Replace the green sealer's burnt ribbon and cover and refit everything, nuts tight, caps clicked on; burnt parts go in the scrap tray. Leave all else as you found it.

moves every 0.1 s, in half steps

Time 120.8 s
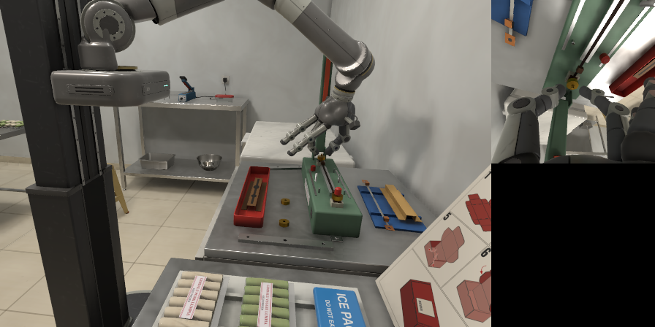C518 R564563480486595527405495469027t500473675i530623658m500524677r470624657e497442490

hold
hold
hold
hold
hold
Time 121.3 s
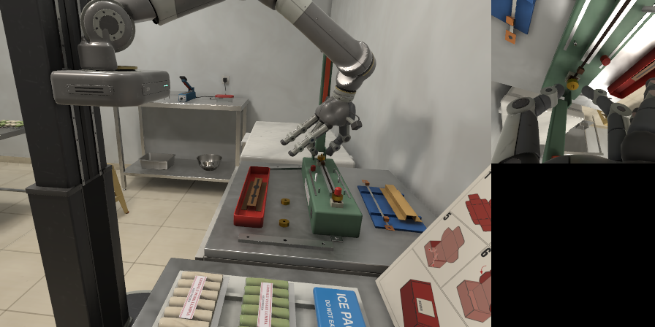C518 R564564480486595528405495468031t500472676i530625657m500526678r470625657e497442490

R500512500
R500524500t500503500m500496500
R500522500t500504500m500495500
R500510500t500504500m500495500
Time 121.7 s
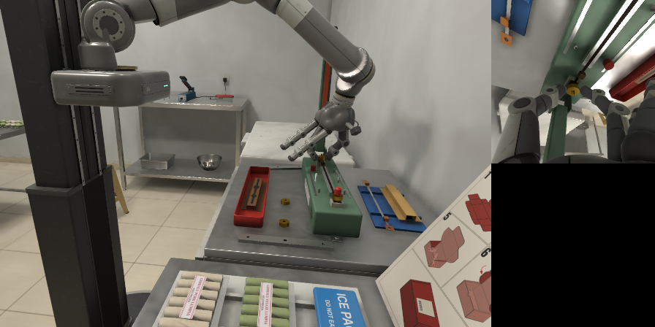C518 R564567480486595528405495468025t500474676i530625657m500523678r470625657e498445490

R499500498500498500500t500504500m500495500
Rt500504500m500495500
R500500500500500500500t500499500m500495500
Rt500502499i500499501m500496498r500499501
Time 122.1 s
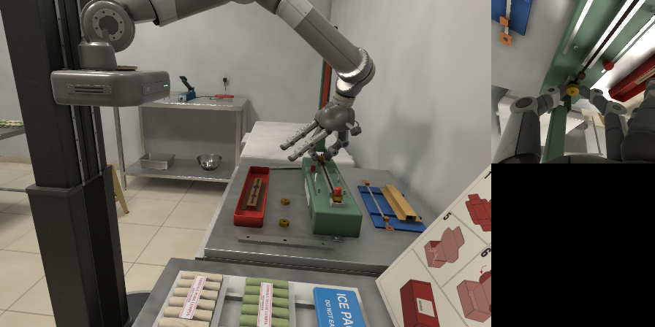C518 R564567480485595528406495467021t500476676i530625657m500520679r470625657e498445490

Rt500507498i500495505m500490496r500496503
R500498500t500512496i500493506m500485493r500492507
R502496499t500512496i500493506m500485494r500493506
R500492500i500492506m500484494r500492506
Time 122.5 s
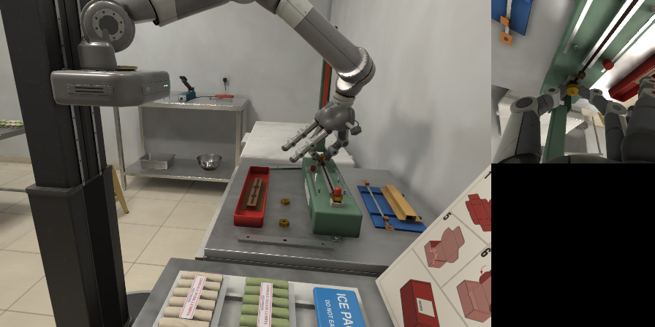C518 R564567480485595528406495467018t500477675i530618663m500518677r470618663e498445490

R500490500t500511496i500492506r500492506
R500486500i500492506r500492505
R499482498i500492505r500492505
R499476498i500493505r500492505
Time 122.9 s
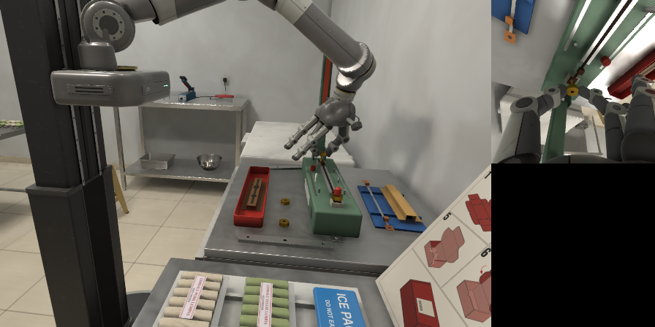C518 R564564480486595528406495467018t500477675i530609669m500518677r470608670e497443490

R498470496500498500500i500494503r500492505
R492462472500484500500
R481462444500468500500i500499500
R472476415501452502500i500496502
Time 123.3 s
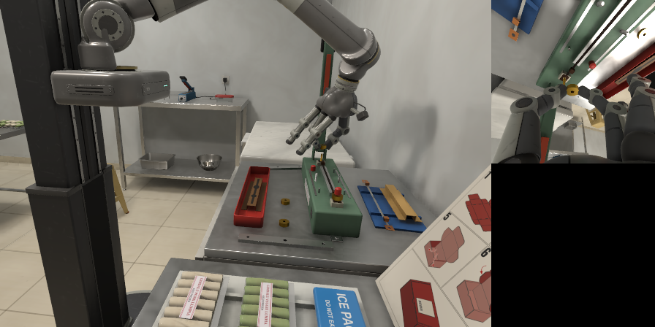C518 R561556471482595525413496452018t500477675i530603673m500518677r470601674e496437486

R467492395501442502500i500494503
R465498389500438500500
R466504395500442500500
R475526425498458501500i500497501
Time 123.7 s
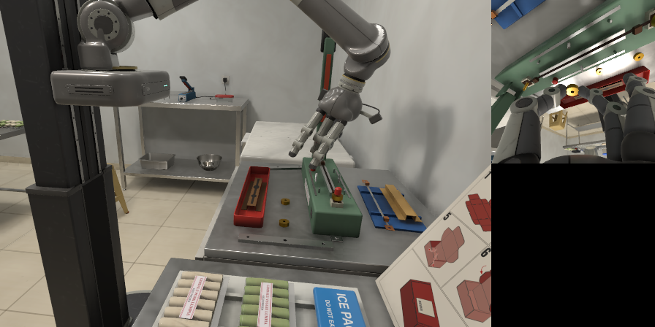C518 R554556450473595516439496421018t500477675i530597675m500518677r470600674e498435474

R486548457499474503500
R495542482498488501500
R498522496
R498508501
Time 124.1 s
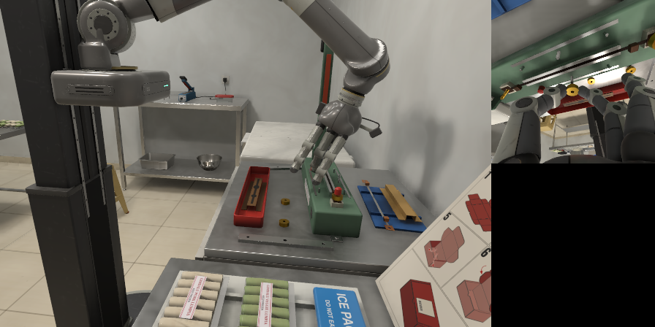C518 R552564444471595512449495414018t500477675i530595676m500518677r470600674e501440472

R498506501500500500500
hold
R500502500
R500500500
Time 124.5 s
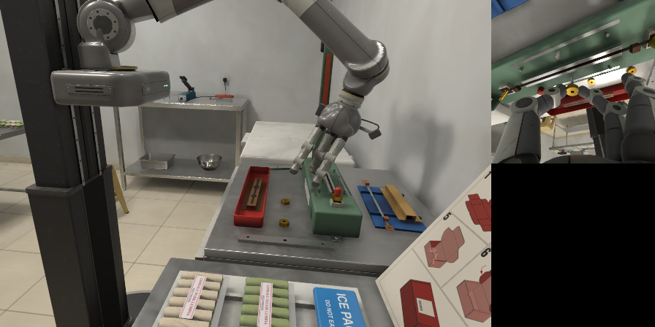C518 R552565444471595512449495414018t500477675i530595676m500518677r470600674e501441472

hold
hold
hold
R500502500
R500506500
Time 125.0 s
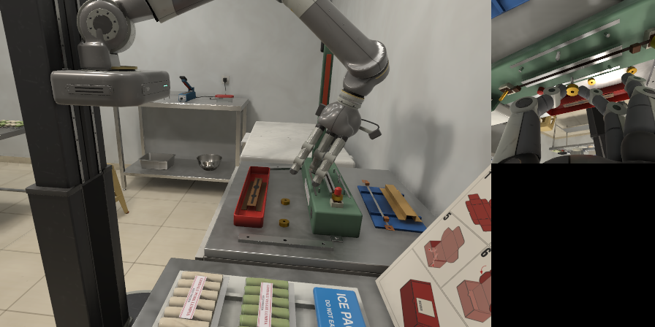C518 R552565444471595512449495414018t500477675i530595676m500518677r470600674e501441472

R502508499
R502506499
R500506500
R500506500
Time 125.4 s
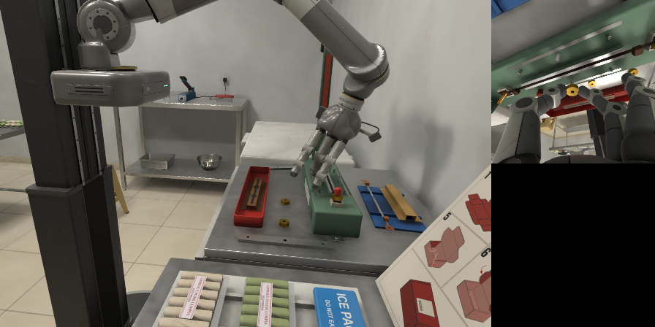C518 R552566444471595512449495414018t500477675i530595676m500518677r470600674e501442472

hold
R500500500
hold
hold
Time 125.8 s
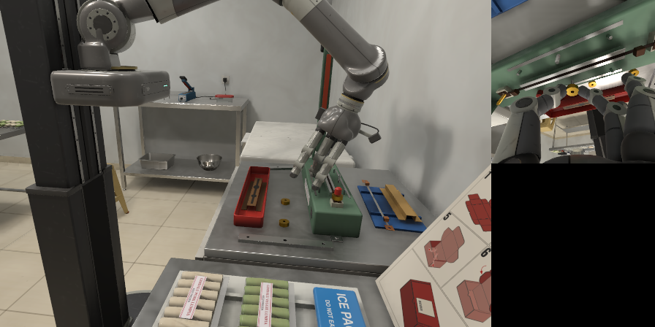C518 R552567444471595512449495414018t500477675i530595676m500518677r470600674e502442472

hold
R500504500
R500508500t500509497m500488496
R500508500t500503499m500496499
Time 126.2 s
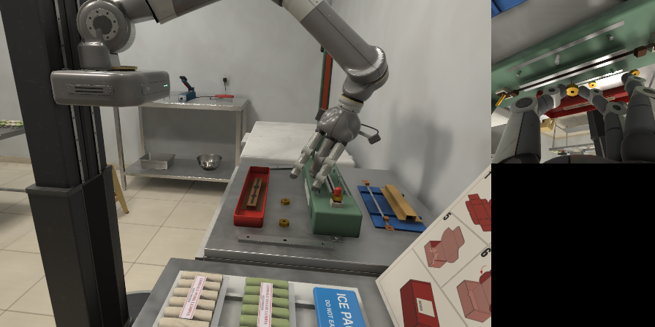C518 R552568444471595512449495414018t500477675i530595676m500518677r470600674e502443472

R500504500t500499500m500501500
Rt500498500m500502500
Rt500496500m500502499
Rt500497500
Rt500499500
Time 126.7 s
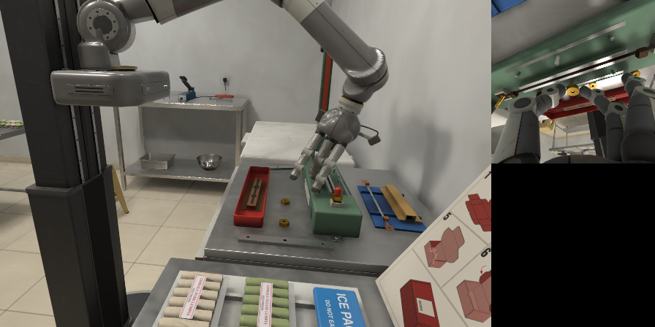C518 R552568444471595512449495414025t500474675i530595676m500522677r470600674e502443472

R499494498
R500464496499498498500i500513493m500502501r500511493
R500436484498492496500t500499500i500530481r500524482
R502444449494476489500t500503499i500525483m500496499r500521485
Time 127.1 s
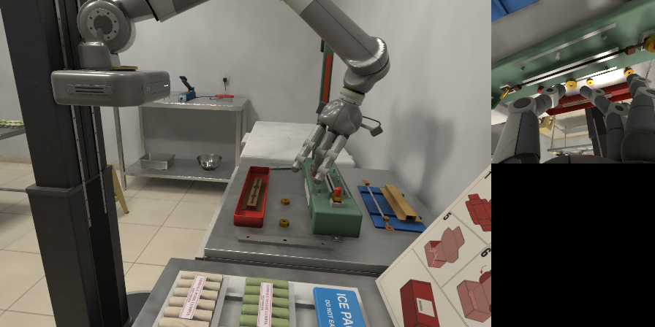C518 R553563443472595511450495414026t500474675i530602672m500523678r470606671e500438472

R504472414492460481500t500502500i500516488m500499500r500514489
R506490397492452477500t500503499i500504497m500495498r500503497
R506496392493448474500t500500501i500502498m500502501r500501499
R505498391495448473500t500500501r500503497
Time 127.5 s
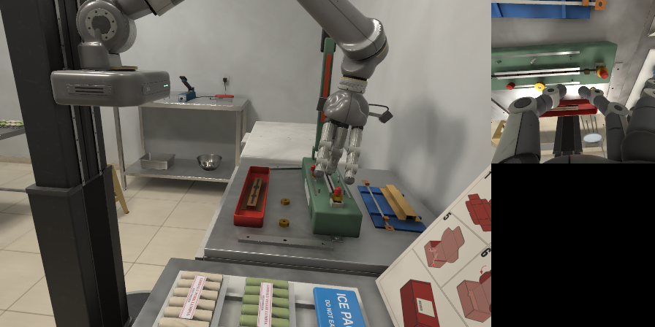C518 R554557421487599498483496402021t500476675i530624658m500520677r470621661e495429464

R504496398496452475500i500501499
R502498436498470483500i500505496
R500498479
R501500502i500502498
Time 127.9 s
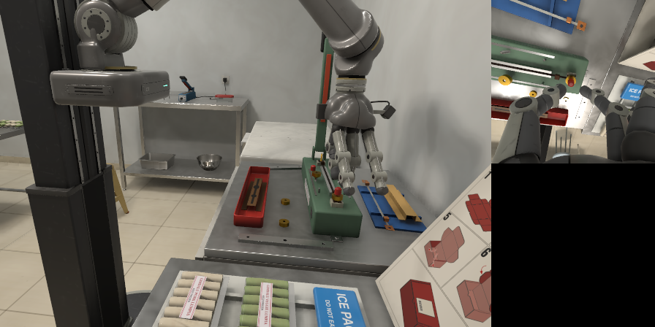C518 R555557406500600495506495400024t500475676i530624658m500522678r470622659e492425454

hold
hold
hold
hold
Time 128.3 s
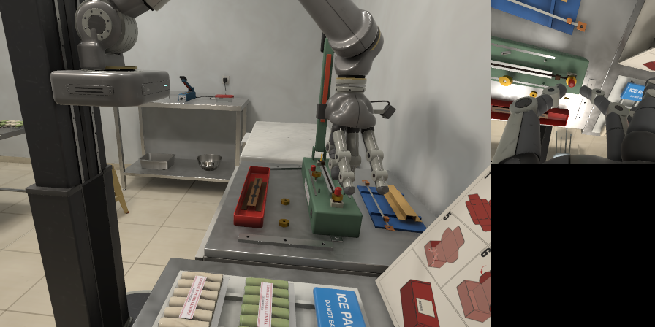C518 R555557407500600495505495400024t500475676i530625657m500522678r470622659e492425455

hold
hold
hold
R500502500
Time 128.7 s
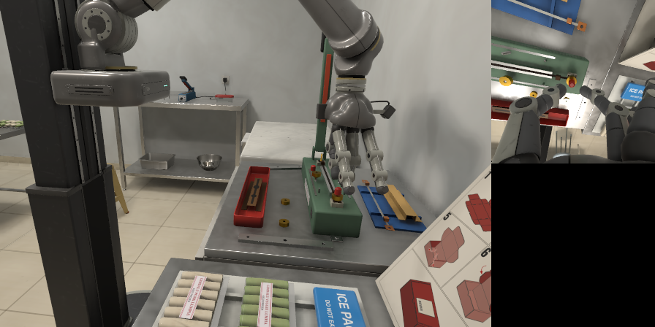C518 R555557407500600495505495400024t500475676i530625657m500522678r470622659e492425455

hold
hold
hold
R500516500
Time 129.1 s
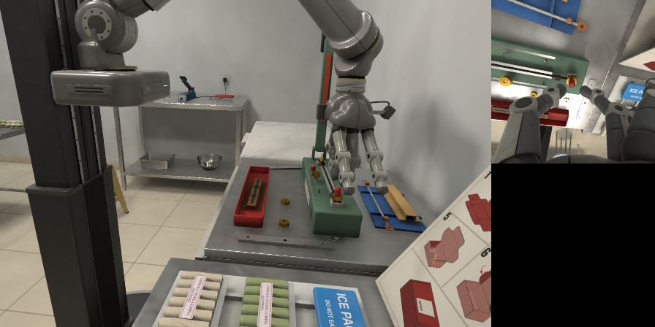C518 R555557407501600495505495400024t500475676i530625657m500522678r470622659e493425455

R500532500
R500534500
R500524500t500505500m500496500r500503497
R497514499m500495500
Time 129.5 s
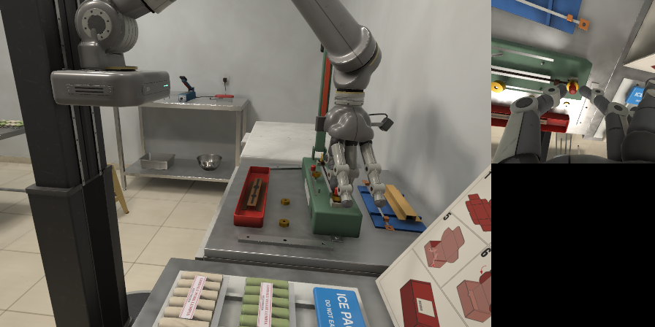C518 R555564407500600495505495400022t500476676i530625657m500522678r470622659e495429454

R499508498t500505500m500495500
Rt500505500m500495500r500503497
Rt500501500m500495500
Rm500495500
R500500500t500507497i500499501m500490496r500503497
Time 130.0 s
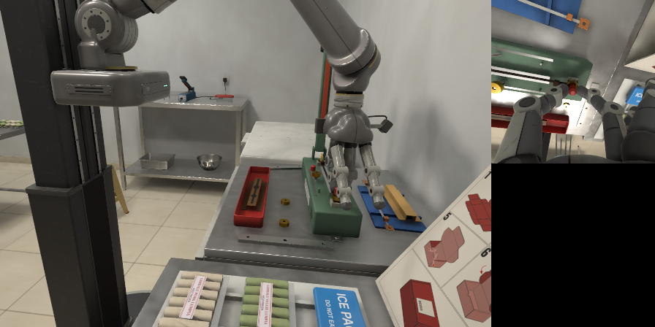C518 R555565407500600495505495400012t500480676i530625657m500515679r470621661e495429453

Rt500522490i500495504m500470484r500500499
Rt500534482i500493506m500455469r500497502
Rt500537479i500492506m500450464r500495504
Ri500492506r500495504
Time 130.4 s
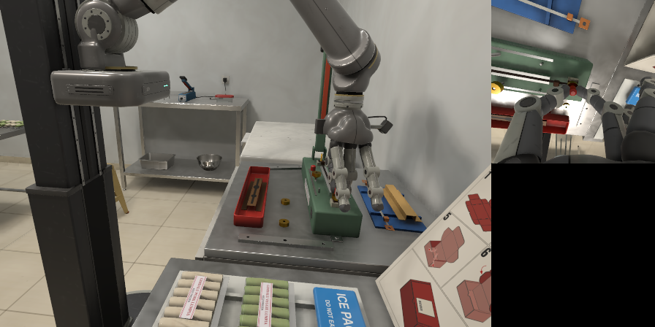C518 R555565407500600495505495400007t500483675i530618663m500514678r470613666e495429454

R500496500t500535480i500492506m500450464r500497502
Ri500492505r500497502
Ri500492505
Ri500492505r500497502
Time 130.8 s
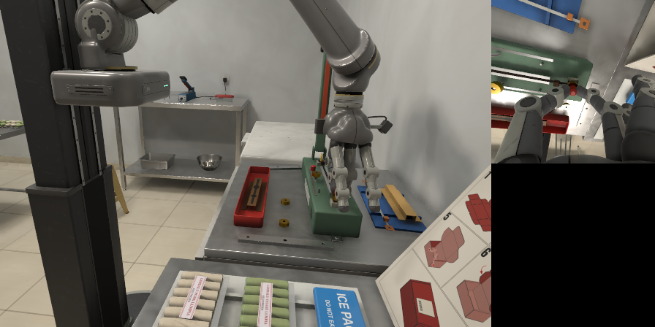C518 R555565407500600494505494400007t500483675i530608669m500514678r470609669e495429454

Ri500492505r500497502
Ri500492505
R500492500
R500488500
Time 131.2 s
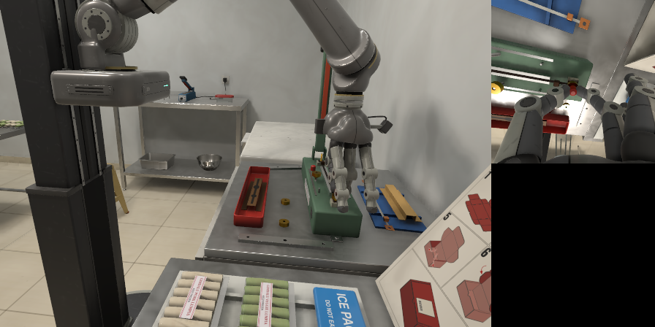C518 R555565407500600495505495400007t500483675i530599675m500514678r470607671e495429454

R499482498
R499476498
R498476501
R498486501
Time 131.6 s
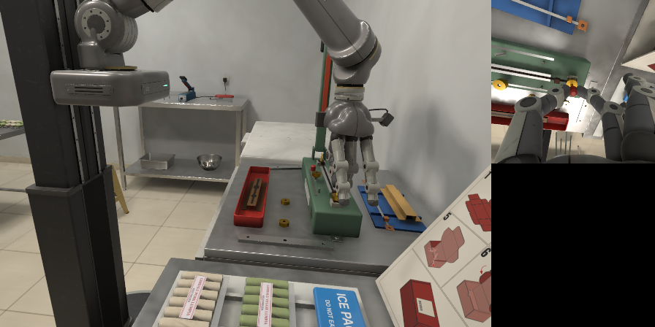C518 R555561407501600495505495400007t500484675i530598676m500514678r470606671e494427454

R500484500
R500480500
R498484501
hold
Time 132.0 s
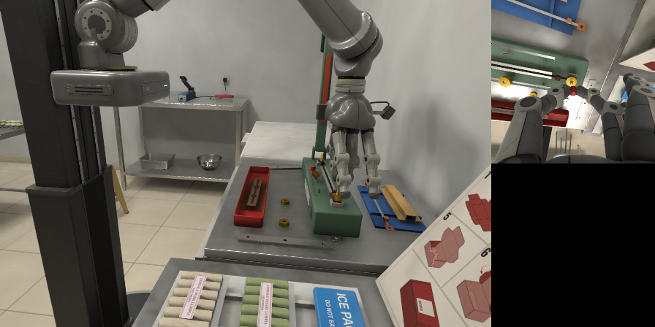C518 R555557407501600495505495400007t500484675i530598676m500514678r470606671e492425455

hold
hold
hold
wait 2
R500502500
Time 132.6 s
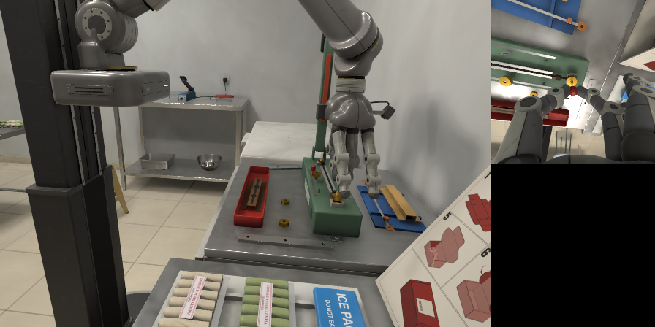C518 R555557407500600495505495400007t500484675i530598676m500514678r470606671e492425455

hold
Rt500534481i500501499m500449463r500499500
hold
R494496519i500500499r500498501
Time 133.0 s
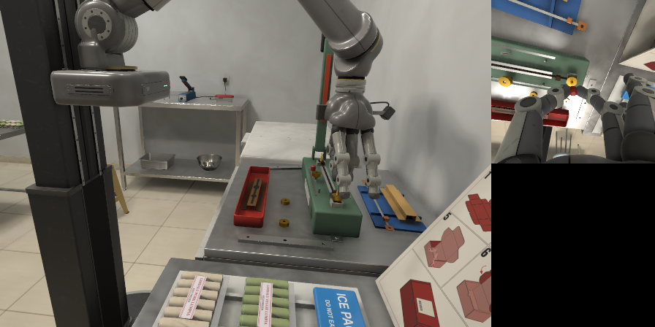C518 R555557407500600495505495400007t500484675i530598675m500514678r470605672e493425455

R483490552i500498501r500495502
R477494576i500497501r500495503
R475510579e486486551
R482530560i500498501r500496502
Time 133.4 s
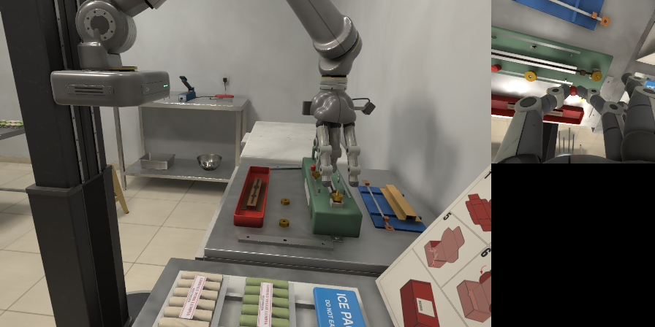C518 R550557421501600495505495400007t500484675i530595676m500514678r470601674e489421463

R490550528r500498501
R497548506
R499530498r500499500
R500514500
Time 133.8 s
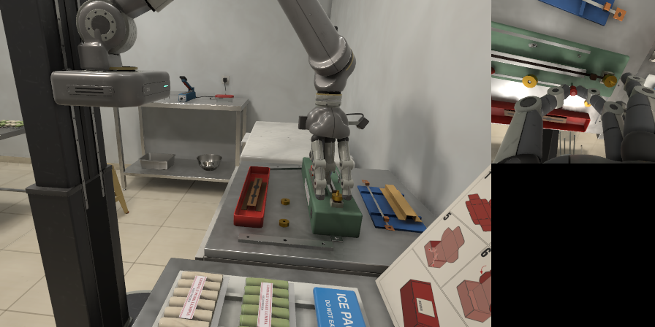C518 R549567425500600495505495400007t500484675i530595677m500514678r470598675e492425465

R500508500
R500506500r500497501
hold
hold
hold
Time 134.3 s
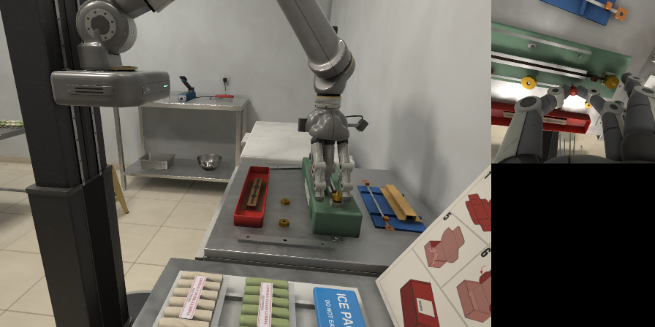C518 R549568425500600495505495400007t500484675i530595677m500514678r470595676e493426464

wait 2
R500502500
R501504502
R501506502
R500506500
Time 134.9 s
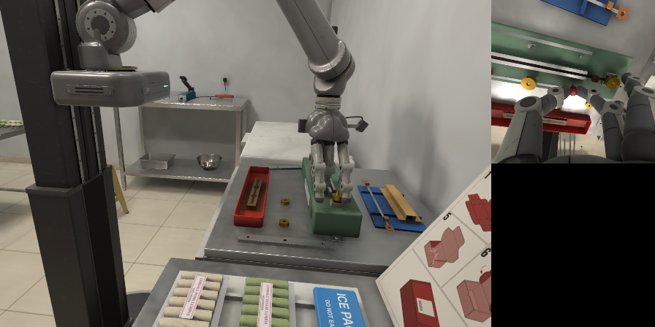C518 R549569425500600495505495400007t500484675i530595677m500514678r470595676e493426464

R500506500
R500506500
hold
R502502499
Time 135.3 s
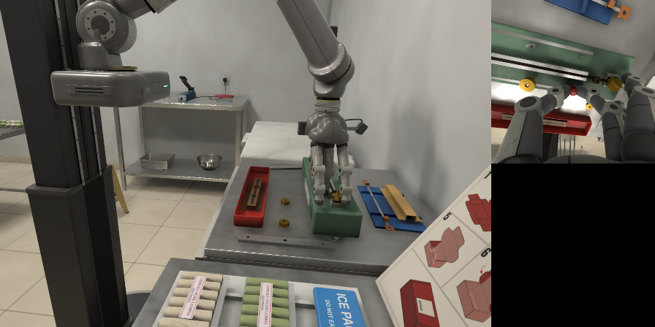C518 R549570425500600495505495400007t500484675i530595677m500514678r470595676e494427464

hold
hold
hold
Rt500518492m500470485
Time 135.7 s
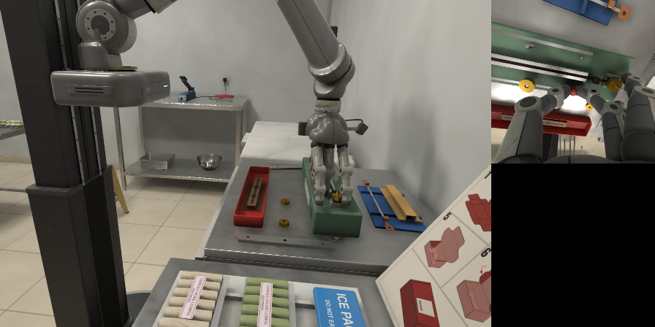C518 R549570425500600495505495400007t500484675i530595677m500514678r470595676e494427464

R500500500t500499500m500499500
Rt500499500m500501500
Rt500498500m500502500
Rt500497499m500502499
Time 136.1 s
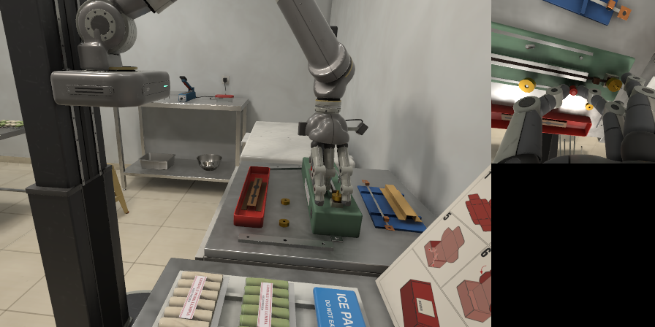C518 R549570425500600495505495400012t500481675i530595677m500517679r470595676e494427464

Rm500502499
Rt500497500
R499492498t500499500i500509496m500503500r500509496
R502456495500494500500t500499501i500517491r500519490
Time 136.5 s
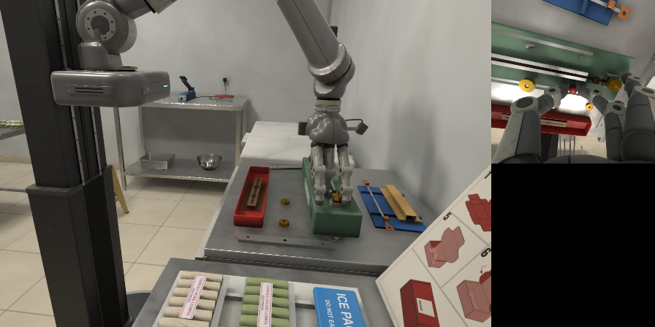C518 R549569425500600495505495400017t500479675i530597676m500519678r470597676e494427464

R505426484500480500500t500494501i500517490m500507500r500522486
R511440453500444500500t500493501i500514491r500518487
R519474426501416502500i500512491r500512491
R524506419501414502500i500510492r500507494
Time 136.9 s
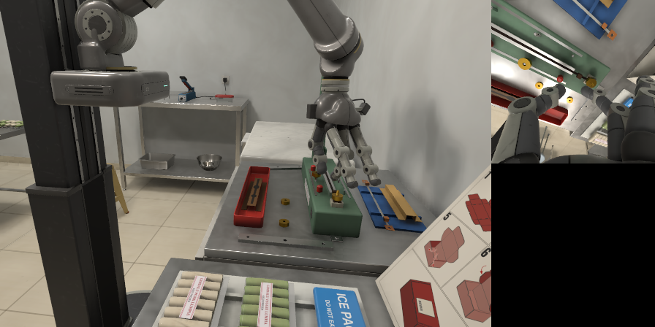C518 R552558416502600495543494410029t500473676i530617664m500525678r470621660e489421455

R520520435500428500500i500507494
R508514468500460500500i500504496r500502498
hold
hold
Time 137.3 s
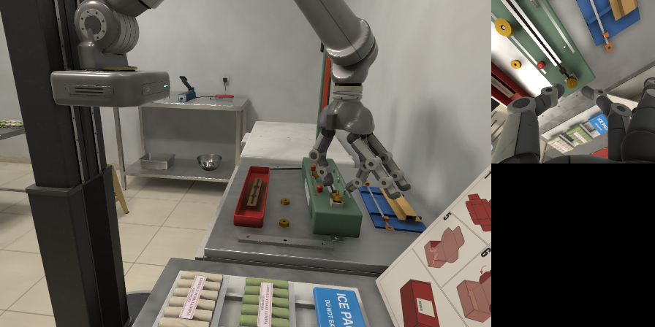C518 R555561407503600496571495430031t500472676i530623658m500526678r470624657e490423445

R501502502500500500500i500501499
hold
hold
hold
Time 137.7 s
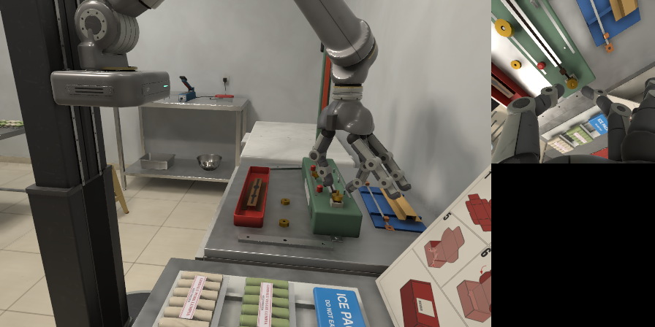C518 R555561407503600496571495430031t500472676i530624657m500526678r470624657e490424445

R500514500
R499528498
R499530498
R502522499t500504500m500497500
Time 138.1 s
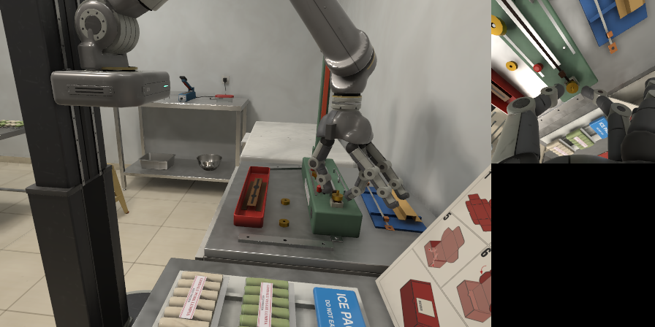C518 R555565407503600496571495430031t500472676i530624657m500526678r470624657e492426444

R500512500t500505500m500496500
R500506500t500505500
Rt500505500m500496500
Rt500499500m500496500
Rt500499500m500496501
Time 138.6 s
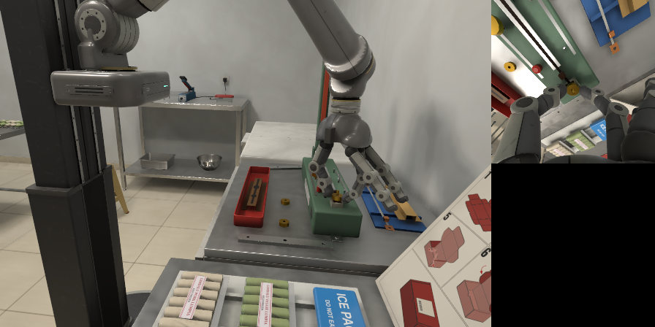C518 R555567407503600496571495430022t500476676i530624657m500522678r470624657e493427444

Rt500508497i500499501m500490496r500499501
R500500500500492500500t500523491i500495505m500471486r500494505
R500500500500452500500t500535482i500493506m500455471r500493506
R500500500500408500500t500537480i500492506m500451467r500492506
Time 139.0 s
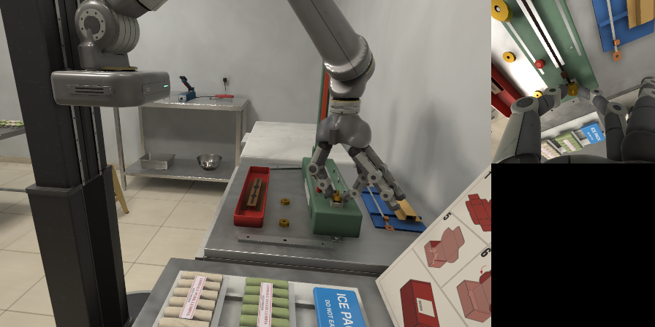C518 R555568407504600497586495450016t500479675i530619662m500518677r470619662e492427441

R500498500500388500500i500492506m500451468r500492506
R500498500502384499500i500492506r500492506
R500498500502386499500i500492505r500492505
R500498500500394500500i500492505r500492505
